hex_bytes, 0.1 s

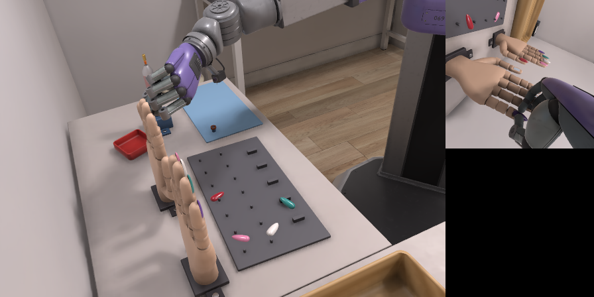R -175 338 562, -91 30 -28, 28 -2 -96, 0, tips 19 37 104, 20 56 103, 7 34 78, -8 29 70, -17 31 62. Base. Camera 1312, -7 61 79, 99 11 0

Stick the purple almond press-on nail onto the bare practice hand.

8047F67F2800800800FFF800800800800800800800800800800800800800800800800800800
